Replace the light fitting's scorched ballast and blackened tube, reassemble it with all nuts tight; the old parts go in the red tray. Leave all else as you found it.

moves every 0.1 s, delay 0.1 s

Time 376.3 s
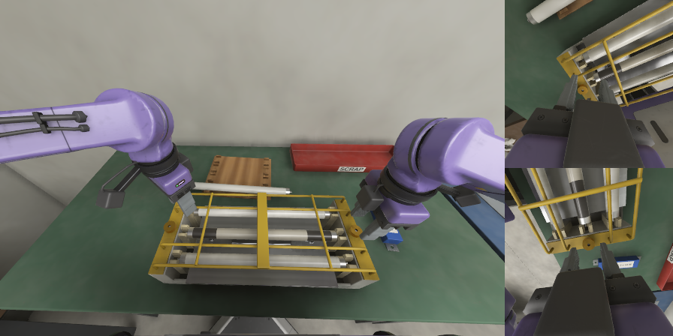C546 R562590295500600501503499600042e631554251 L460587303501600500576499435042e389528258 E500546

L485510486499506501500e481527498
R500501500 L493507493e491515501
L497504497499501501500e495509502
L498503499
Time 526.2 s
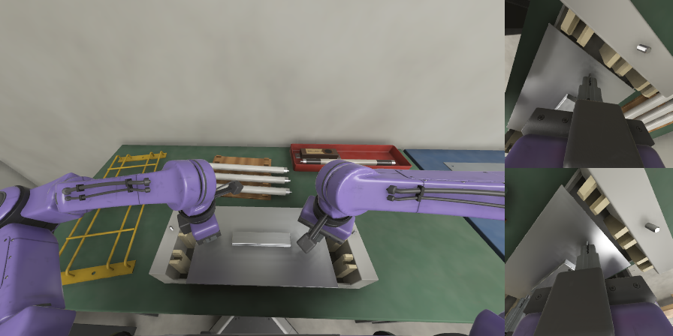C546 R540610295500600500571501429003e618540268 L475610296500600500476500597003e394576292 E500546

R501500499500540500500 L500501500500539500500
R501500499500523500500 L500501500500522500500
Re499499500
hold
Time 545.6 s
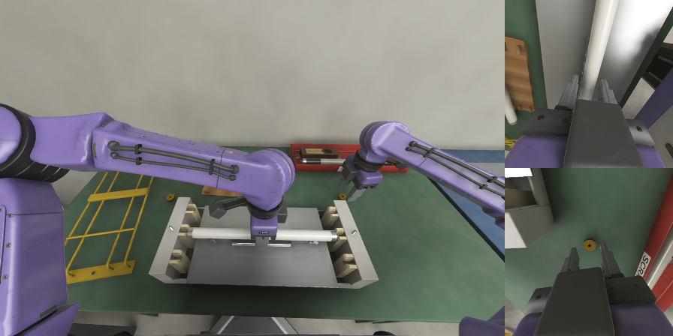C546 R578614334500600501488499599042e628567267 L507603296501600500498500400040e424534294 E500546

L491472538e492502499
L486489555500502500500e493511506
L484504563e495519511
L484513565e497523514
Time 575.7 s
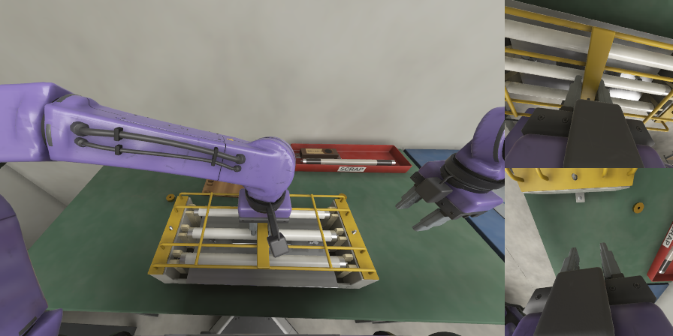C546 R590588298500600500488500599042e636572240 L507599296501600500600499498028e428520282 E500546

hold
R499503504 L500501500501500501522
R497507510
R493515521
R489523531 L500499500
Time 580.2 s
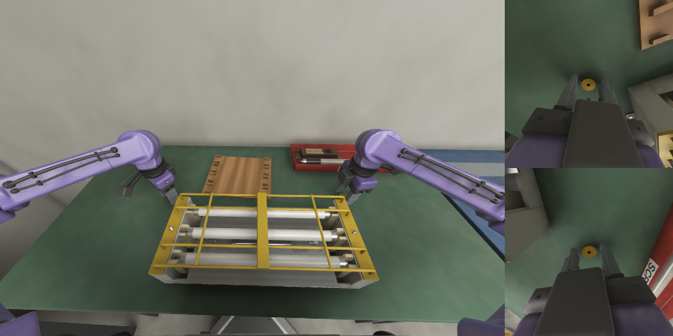C546 R577620334500600500488500599042e629569268 L433621334500600500580500439042e378560271 E500546

hold
L500501500
hold
R500500500500499500460 L500500500500500500460
R500500500500499500460 L500500500500500500460
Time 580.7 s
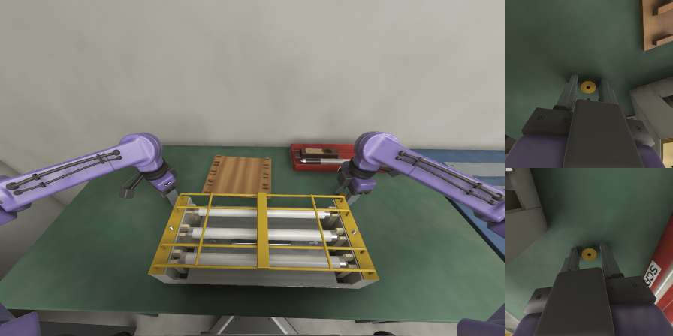C546 R577622334500600500488500599042e629570268 L433622334500600500580500439042e378561271 E500546

R500500500500500500474 L500500500500500500460
hold
hold
hold
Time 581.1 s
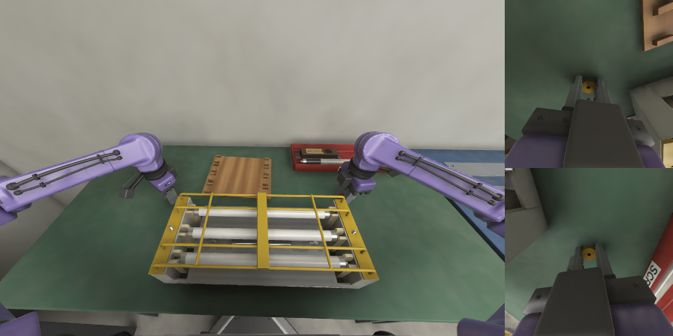C546 R577622334500600500488500599026e629570268 L433622334500600500580500439026e378561271 E500546

R500493500 L500494500
R499485499 L501487499500501500500
R498469495 L502473496500503500500e500496498
R496457489 L505462491500506500500
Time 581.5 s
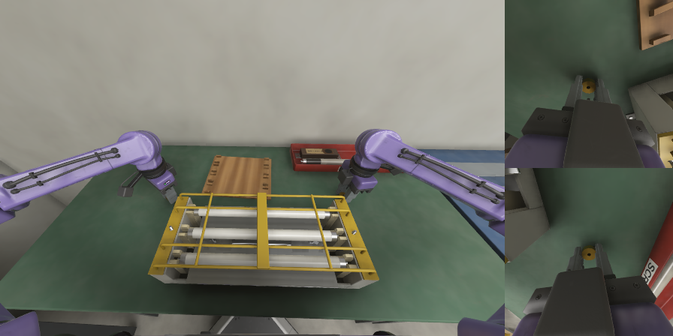C546 R577619334500600500488500599026e629569267 L433619333500600500579500439026e378560271 E500546

R492448479 L509455482500511500500
R488447469 L514455475500516500500
R484452458 L517461469500520500500
R481459450500501500500 L518468467499522500500
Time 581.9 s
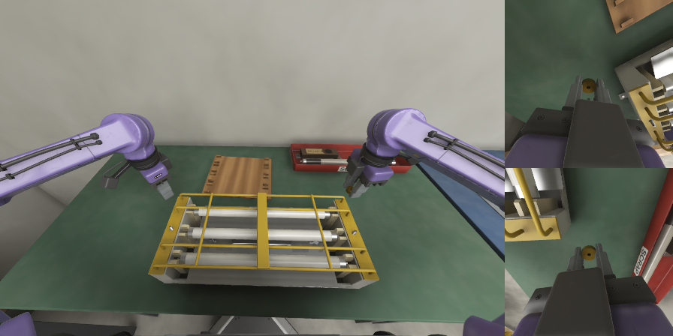C546 R574601327500600501488499599026e629564265 L437605327500600501570501428026e377557268 E500546

R479465445 L518475467499522500500
R478469443499501500500e504491484 L518478467499522500500
R479472445e502492488 L519480466499522500500
R481476449498501500500e501492491 L519481466500523500500
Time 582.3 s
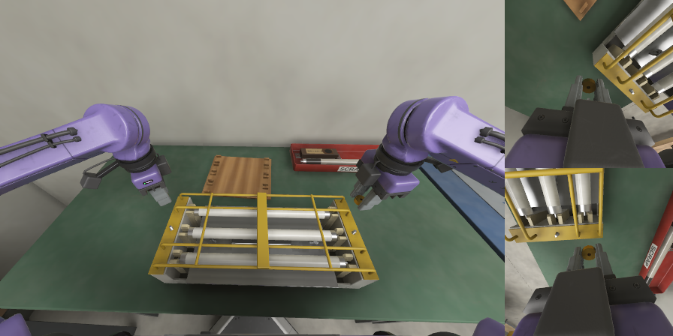C546 R566588306500600501489499599026e631559258 L444595314500600501546501411026e377553265 E500546

R486485462 L519481467500523500500
R491493476499501500500 L518481468499522500500
R495499487 L517482470499520500500
L515484473499518500500e503493500
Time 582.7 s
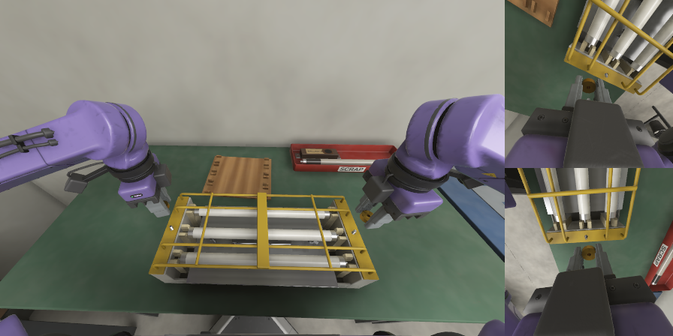C546 R563584296500600500490500599026e631558257 L449589304500600501524501403026e377550264 E500546

R499501497 L511489480499513500500
L507493487500509500500
L504496493
L502498497500503500500
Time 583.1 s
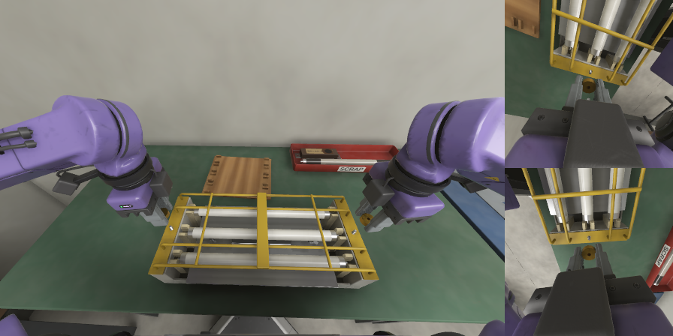C546 R562584294500600500490500600026e631558256 L453585298500600500508500400026e378548264 E500546

L501498498
hold
hold
L500500500
hold
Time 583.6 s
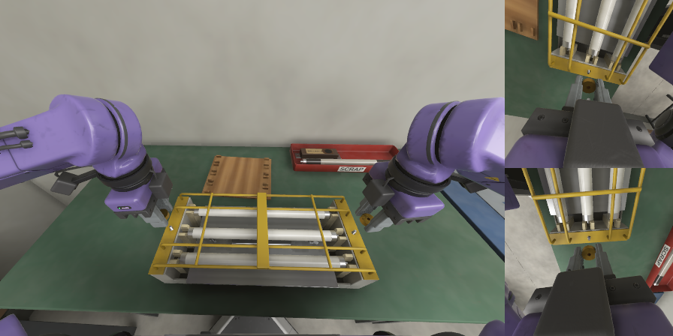C546 R562584294500600500490500600026e631558256 L453585297500600500506500400026e378548264 E500546

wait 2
R499505500 L499505500
R499511500 L499511500
R499521500 L498521501
R499527501 L498528501
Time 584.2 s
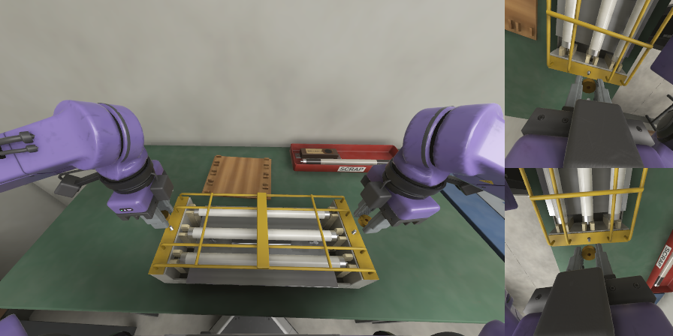C546 R562587295500600500490500600026e631558256 L453587297500600500506500400026e378548264 E500546

R499527501 L499528500
R500522500 L500522500
R500516499 L500516500
R500512499 L500512499
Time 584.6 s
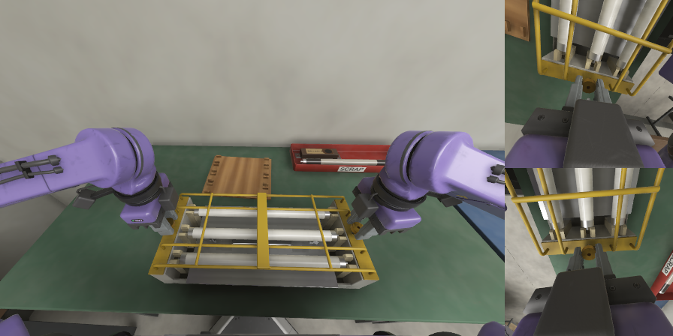C546 R562596295500600500490500600026e632562255 L453596297500600500506500400026e377552264 E500546

R500507500
L500503500
hold
hold
R500502500500513500500 L500502500500513500500
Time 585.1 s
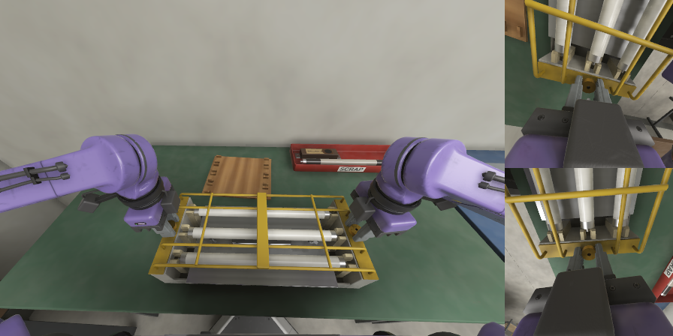C546 R562598295500600500490500600026e633563255 L453598297500600500506500400026e376553264 E500546

R500502500500526500500 L500502500500528500500e499508503
R500502500500543500500 L500502500500545500500
R500501500500553500500 L500502500500557500500
R500501500500560500500 L500502500500564500500
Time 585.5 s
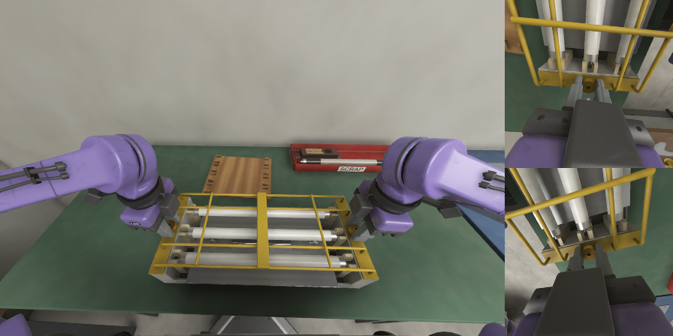C546 R562597295500600500515500599026e633563255 L453598297500600500480500402026e376555265 E500546

R500501500500562500500 L500502500500567501500e500512507
R500501500500563500500 L500502500500567501500
R500501500500563500500 L500501501500567501500
R500501500500563500500e501500499 L500501501499567500500
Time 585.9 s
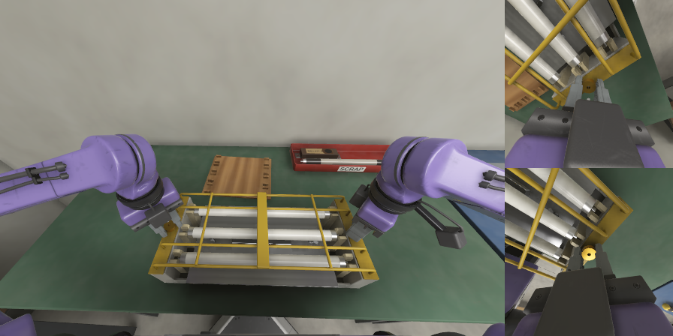C546 R562597295500600500577500564026e632561254 L453598297500600501417500444026e376558267 E500546

R500500500500563500500 L500501501499567501500
R500500500500563500500 L500501501499568501500
R500500500500563500500 L500501501500568501500e501514508
R500500500500562500500 L500501501500568500500
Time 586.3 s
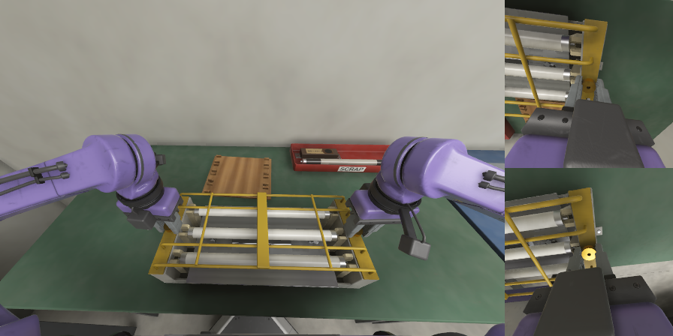C546 R562597295500600500600500493026e632561253 L453598297500600500402500521026e376561269 E500546

R500500500500561500500 L500501500500567500500
R500500500501554500500 L500501500500567500500
R500500500500544500500 L501501500500567500500
R500500500500528500500 L501500500500567500500e503514508
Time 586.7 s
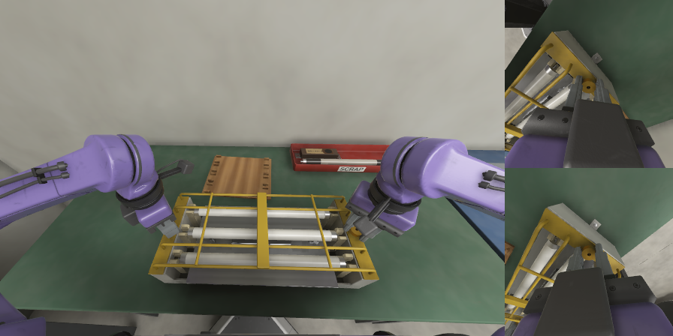C546 R562598295500600500565500424026e632559252 L453598297500600500456500590026e377567271 E500546

L501500500500566500500
L501500500500559500500
L501500500500548500500
L501500500500530500500
